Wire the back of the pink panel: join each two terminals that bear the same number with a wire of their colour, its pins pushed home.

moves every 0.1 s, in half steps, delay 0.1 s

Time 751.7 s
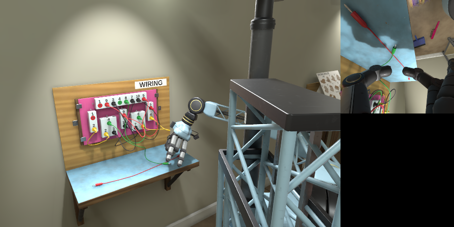C517 R497633512446584492514499401024t500475658i530625657m500523660r470623659e638598469

R503490492500540500500e514466494
R501490490500538500500e504486499
R503492492500538500500
R501492493500540500500
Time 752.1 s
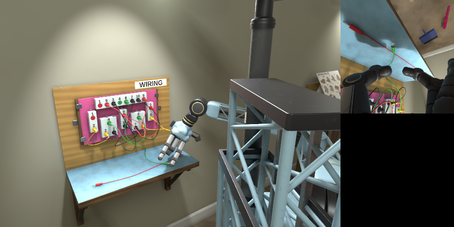C517 R497631511446584507486499401024t500475658i530625657m500523660r470623659e643593467

R501492493500540500500
R501492493500540500500
R503494494500540500500e466554517
R501496493500540500500
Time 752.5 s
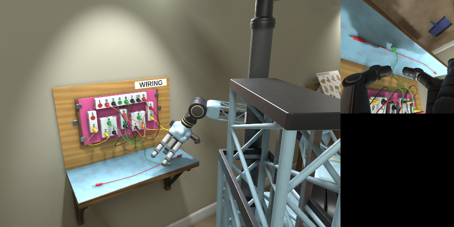C517 R497629510451584522459500409024t500475658i530625657m500523660r470623659e645585466

R500500494499542499500e459526518
R500490494501542499500
R500496492500540497500e462470515
R506500494500540500500
